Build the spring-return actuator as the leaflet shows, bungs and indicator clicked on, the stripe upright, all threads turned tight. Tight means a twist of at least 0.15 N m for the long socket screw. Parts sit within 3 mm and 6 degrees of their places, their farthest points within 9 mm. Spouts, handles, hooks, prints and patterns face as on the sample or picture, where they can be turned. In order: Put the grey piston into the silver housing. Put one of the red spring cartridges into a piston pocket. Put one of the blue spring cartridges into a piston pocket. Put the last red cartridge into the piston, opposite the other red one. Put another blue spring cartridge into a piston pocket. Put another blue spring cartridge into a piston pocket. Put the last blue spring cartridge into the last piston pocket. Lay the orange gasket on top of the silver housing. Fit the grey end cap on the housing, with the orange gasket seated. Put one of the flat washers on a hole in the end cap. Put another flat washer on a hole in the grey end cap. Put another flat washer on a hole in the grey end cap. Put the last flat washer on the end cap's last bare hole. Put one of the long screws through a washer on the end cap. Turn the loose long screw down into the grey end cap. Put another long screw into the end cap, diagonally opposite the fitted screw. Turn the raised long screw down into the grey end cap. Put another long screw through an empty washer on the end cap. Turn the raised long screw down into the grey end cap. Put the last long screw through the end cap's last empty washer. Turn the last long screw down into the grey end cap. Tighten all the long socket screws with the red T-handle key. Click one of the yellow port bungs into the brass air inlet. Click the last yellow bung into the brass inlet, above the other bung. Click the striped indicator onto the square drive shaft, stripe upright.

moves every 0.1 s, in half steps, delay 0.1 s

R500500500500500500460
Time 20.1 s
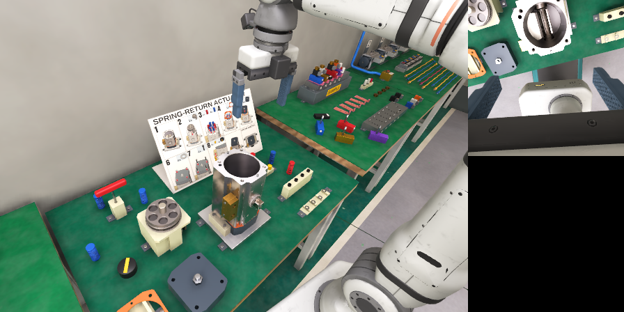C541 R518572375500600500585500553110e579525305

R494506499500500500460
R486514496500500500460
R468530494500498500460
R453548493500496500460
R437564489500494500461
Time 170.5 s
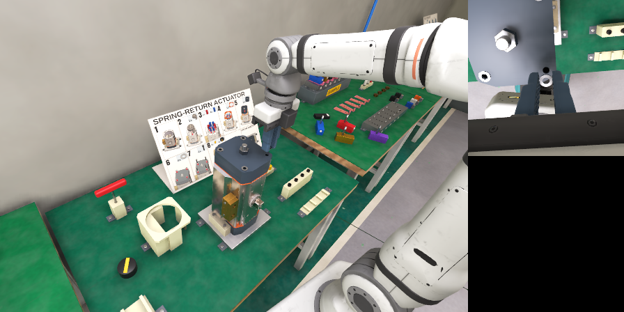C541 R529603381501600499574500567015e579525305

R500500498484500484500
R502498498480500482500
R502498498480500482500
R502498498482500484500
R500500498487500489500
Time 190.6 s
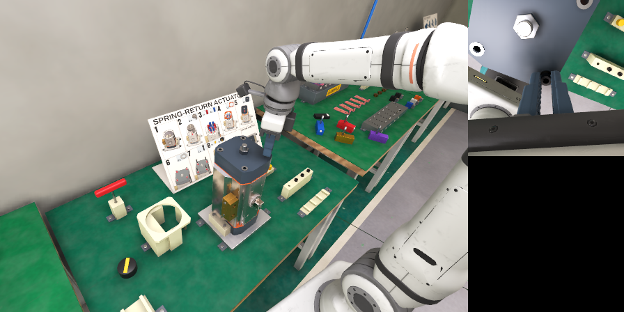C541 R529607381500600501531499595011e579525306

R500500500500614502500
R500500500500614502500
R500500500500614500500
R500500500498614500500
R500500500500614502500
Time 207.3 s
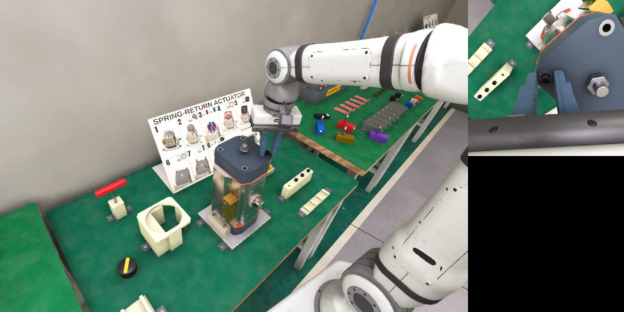C541 R529608381500600501401500487019e579525306

R500500500500500500489
hold
hold
hold
R500500500500504500500
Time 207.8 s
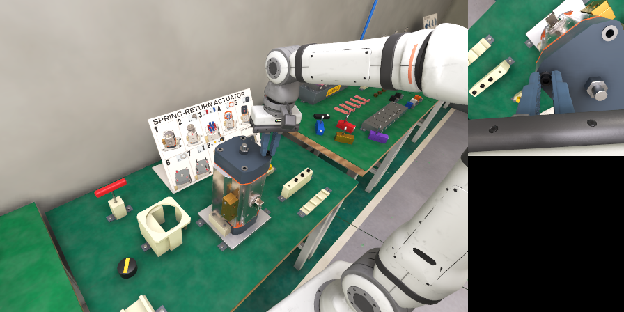C541 R529608381500600501401500483012e579525306

R500500500500536500500
R500500500500578500500
R500500500500606500490
R500500500500614500500
R500500500500614500500
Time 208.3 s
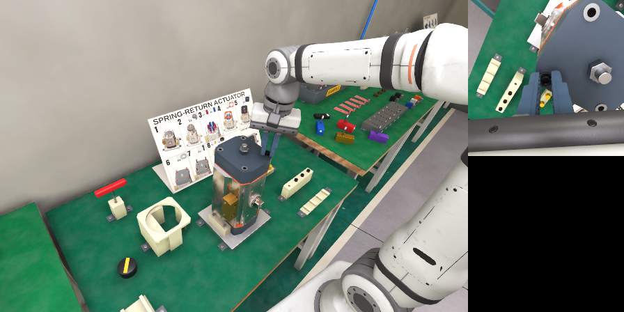C541 R529608381500600501404500528012e579525306

R500500500500614500500
R500500500500614500500
R500500500500614500500
R500500500500614502500
R500500500500616502500
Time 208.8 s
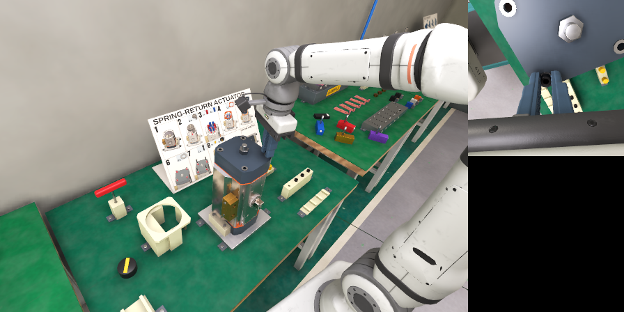C541 R529608381500600500472500596012e579525306

R500500500500616500500
R500500500500614500500
R500500500500614500500
R500500500500614500500
R500500500500614500500
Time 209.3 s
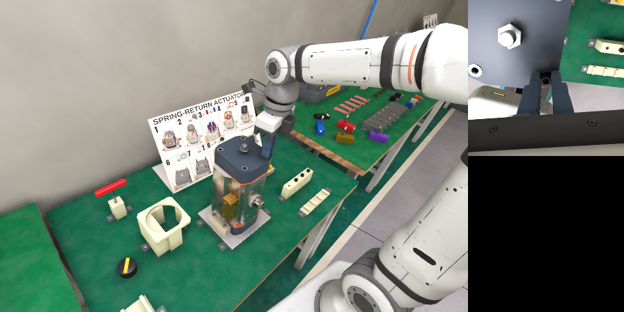C541 R529608381500600501566500575012e579525306

R500500500500614500500
R500500500500614500500
R500500500500614502500
R500500500500616502500
R500500500500616500500
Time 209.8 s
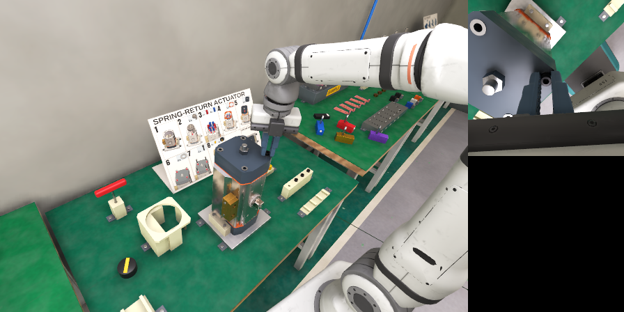C541 R529608381500600501599500485012e579525306

R500500500500614500500
R500500500500610500500
R500500500500578500500
R500500500500536500500
hold
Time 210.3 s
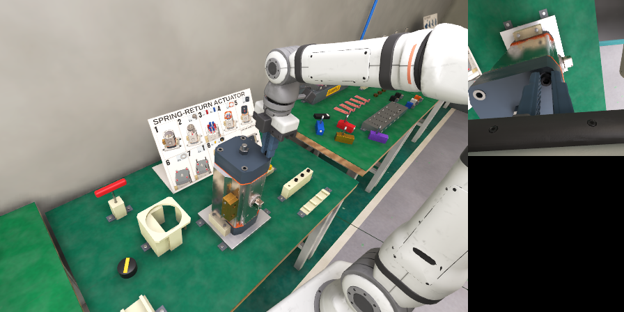C541 R529608381500600500548500412012e579525306

hold
R500500500500500500510
R500500500500500500507
hold
hold
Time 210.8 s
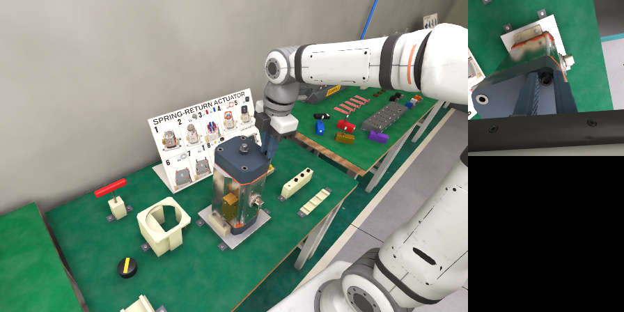C541 R529608381500600500545500411017e579525306

R500500500500498500500
R500500500500464500500
R500500500500422500500
R500498500500394500500
R500498500500386500500
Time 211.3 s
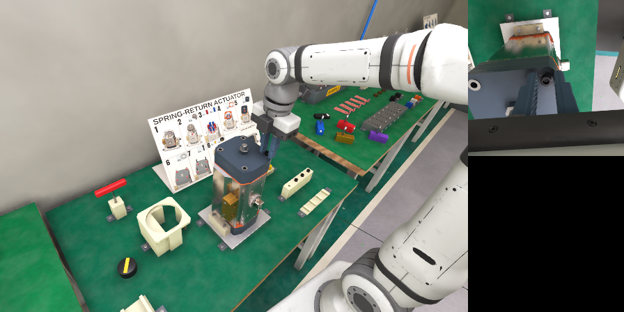C541 R529608381500600501573500431019e579525306

R500500500500384500500
R500500500500386500500
R500500500500386500500
R500500500500386500500
R500500500500386500500
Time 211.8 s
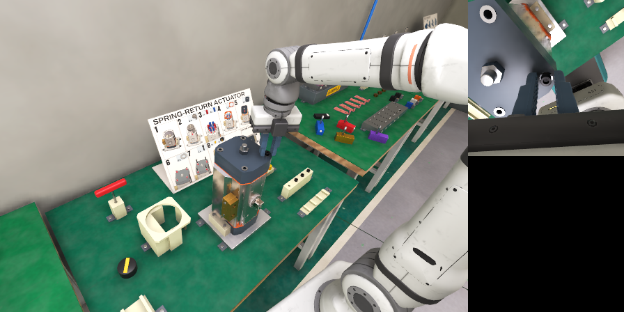C541 R529608381499600501597500525019e579525306

R500500500500386500500
R500498500500386500500
R500500500500386500500
R500500500500386500500
R500500500500384500500
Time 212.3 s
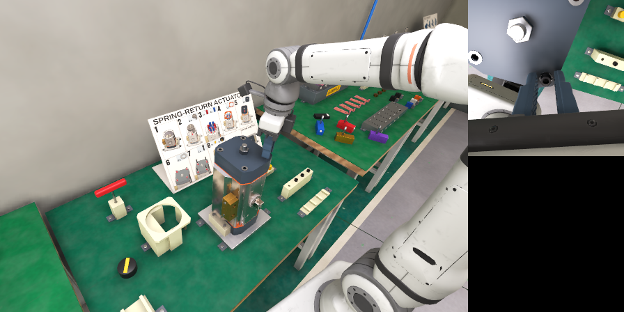C541 R529608381499600500532500595019e579525306

R500500500502384500500
R500500500502386500500
R500500500500386498500
R500498500500386498500
R500500500500386500500
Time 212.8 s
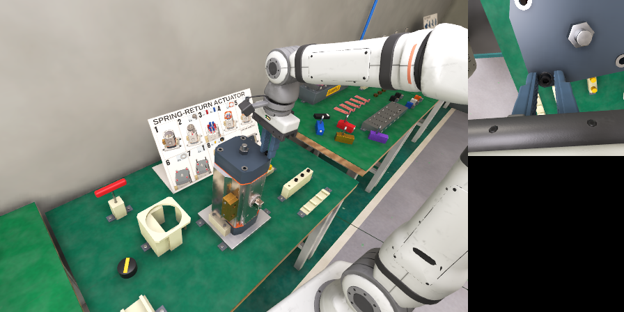C541 R529608381500600500445499584019e579525306

R500500498500386502500
R500500500500386500500
R500500500500388500500
R500500500500422500500
R500500500500464500500
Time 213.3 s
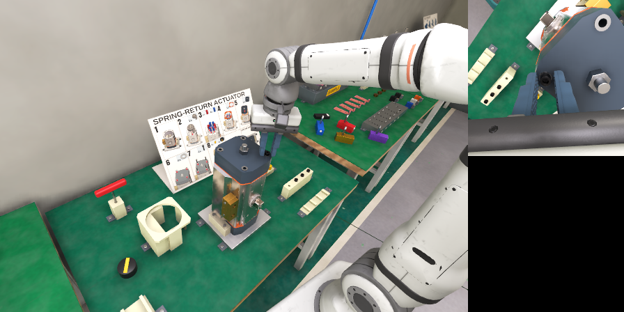C541 R529608381500600500400500491019e579525306

hold
R500498500500500500489
hold
hold
hold
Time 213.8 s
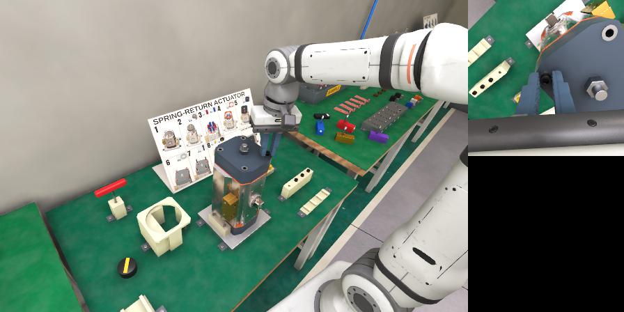C541 R529608381500600500401500483012e579525306

R500500500500502500500
R500500500500536500500
R500500500500580500500
R500500500500606500490
R500502500500612500500
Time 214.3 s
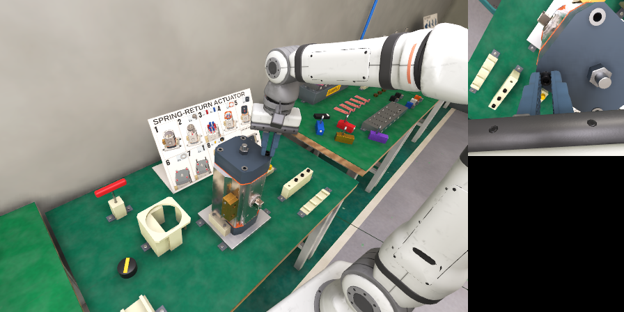C541 R529608381500600500402500519012e579525306

R500502500500614500500
R500502500500616500500
R500502500500614500500
R500502500500614500500
R500502500500614500500
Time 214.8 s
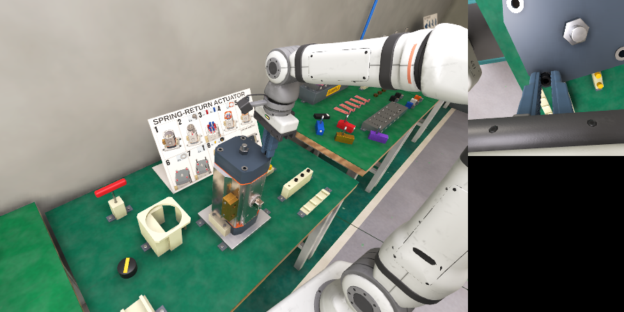C541 R529608381500600500462500593011e579525306

R500502500500614500500
R500502500500614500500
R500502500500616500500
R500502500500616500500
R500502500500614500500
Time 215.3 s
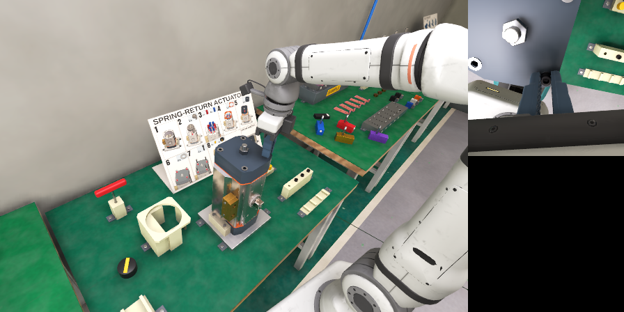C541 R529608381500600500558500581011e579525306

R500502500500614500500
R500502500500614500500
R500502500500614500500
R500502500500614500500
R500502500500614500500
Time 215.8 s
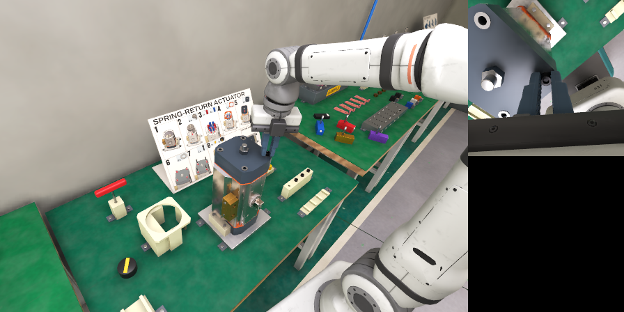C541 R529608381500600501600500505011e579525306

R500502500500614500500
R500502500500614500500
R500502500500612500500
R500502500500580500500
R500502500500538500500
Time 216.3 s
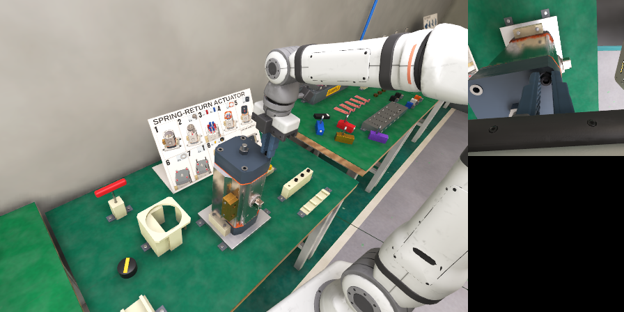C541 R529608381500600501559500419012e579525306

hold
hold
R500500500500532500500
R500500500500558500500
R500500500500548500500
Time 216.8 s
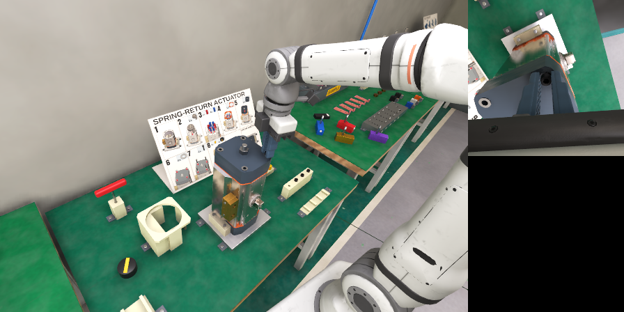C541 R529608381500600501538501408012e579525306

R500500500500520500500
hold
hold
R500500500500530500500
R500500500500554500500
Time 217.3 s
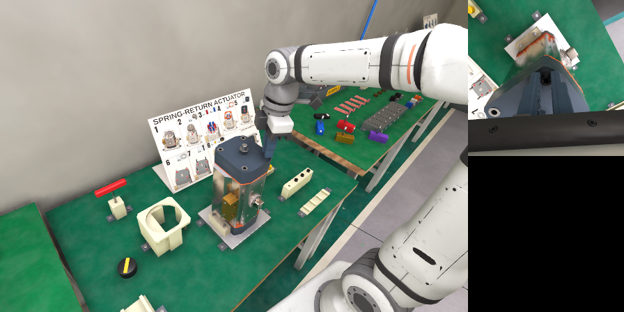C541 R529608381500600500517500401011e579525306

R500500500500546500500
hold
hold
hold
R500500500500526500500
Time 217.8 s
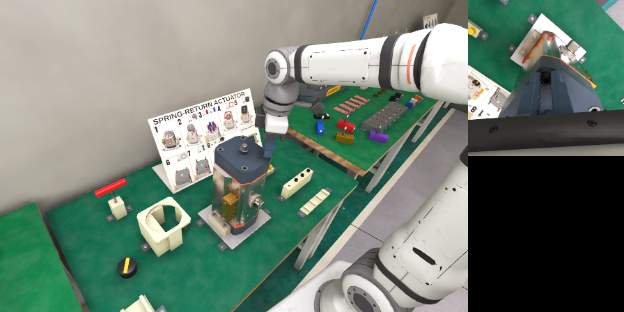C541 R529608381500600500492500400011e579525306

R500500500500546500500
R500500500500540500500
hold
hold
hold
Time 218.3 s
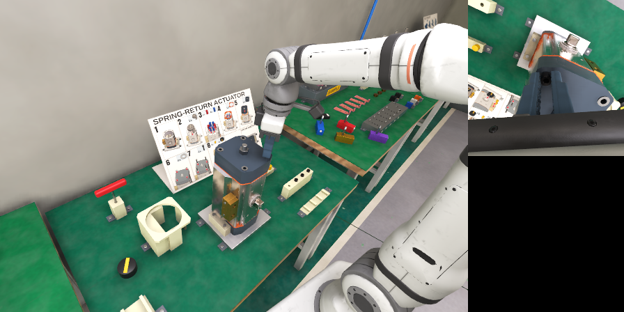C541 R529608381500600500470500405012e579525306

R500500500500502500510
R500500500500500500508
hold
hold
R500494500
R500480500
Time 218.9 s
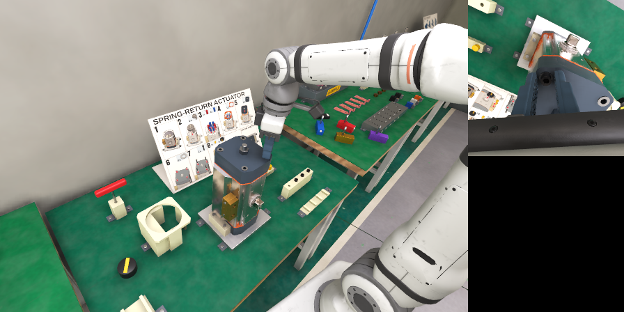C541 R529608381500600500470500405020e579525306

R504462502500496502500
R511446509500490500500
R526458521500482500506
R542492537500476500500
R555530548500472500500
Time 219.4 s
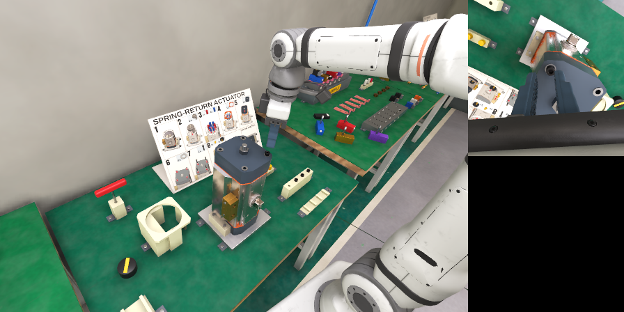C541 R531600383500600500476500403023e580525305

R559556553500468500500
R557572551500464500500
R553576546500462500500
R549578544502462498500
R548576542502462498500
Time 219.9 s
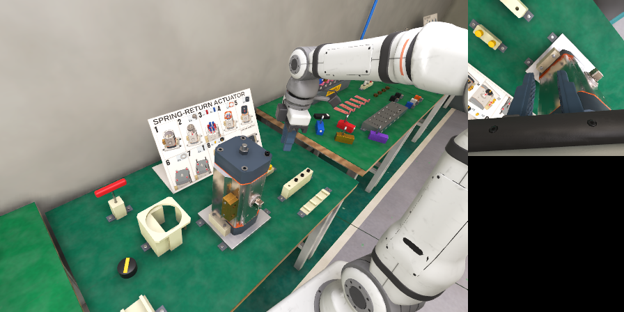C541 R544611394499600500502500400026e577525312

R548576540502464498500
R546576541500464500500
R546578541500462500500
R548582542500462500500
R548584542502464500500
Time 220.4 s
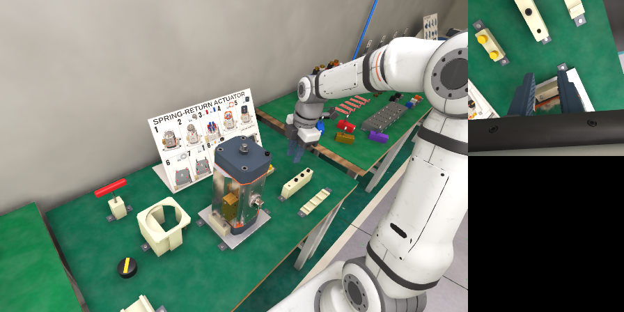C541 R557633406499600500537500407026e574528327

R548586542502464500500
R542584537502468498500
R533576530500474498500
R522560519500480500500
R513542511500488500500
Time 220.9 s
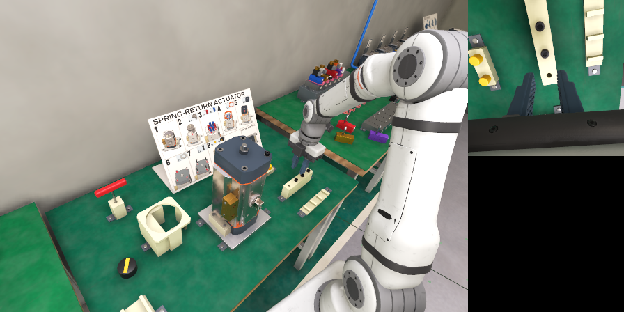C541 R568654415500600500562500422026e575534346

R508524505502494500500
hold
hold
hold
hold
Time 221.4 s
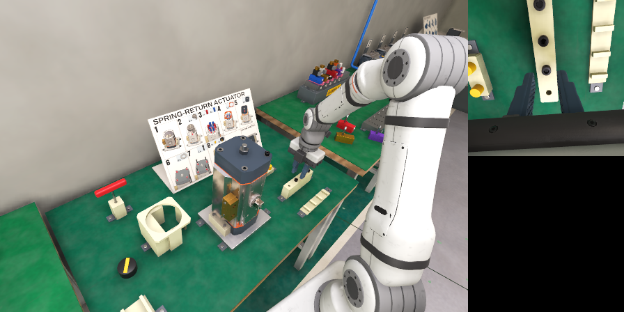C541 R570660417499600501567501426026e576536351

R498506500
R500516500
R500528500
R500532500
R500528498
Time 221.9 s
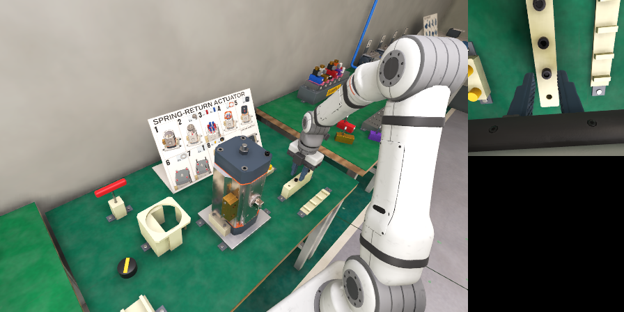C541 R570664417499600501567501426026e575537353

R500520500
hold
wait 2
R500500500500500500482
R500500500
hold
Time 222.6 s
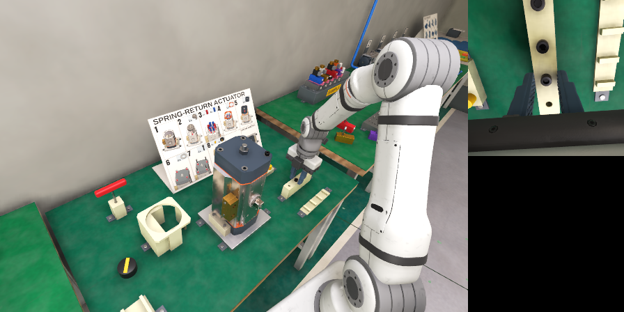C541 R570668417499600501567501426026e575539356

hold
hold
hold
R500492500
R500478500
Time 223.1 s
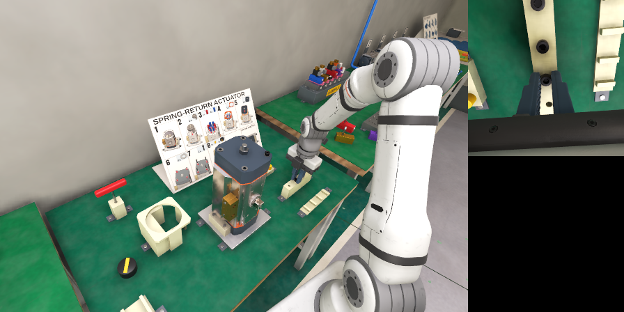C541 R570668417499600501567501426012e575539356

R500456500
R500438500
R500422500500496500500
R498414498498488500500
R491406495498480500500
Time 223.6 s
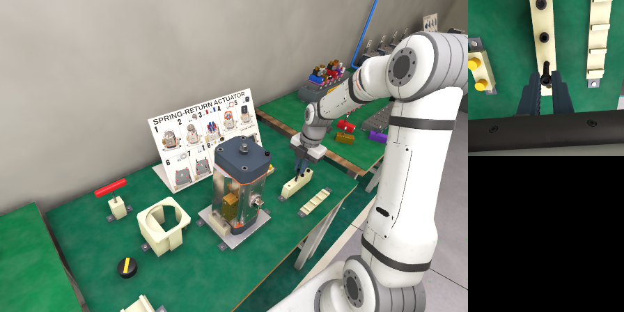C541 R570654417499600501568501427012e576535348

R481396492500470500500
R470394485500464500500
R462398480500462500500
R454408479500460500500
R448416476500460500500
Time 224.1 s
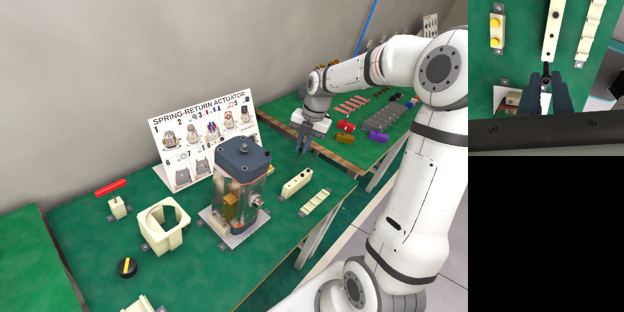C541 R563628414500600501586501449012e576529332

R444422476500460500500
R443428473498462500500
R441434473498462500500
R439438471500460500500
R437440469500460502500
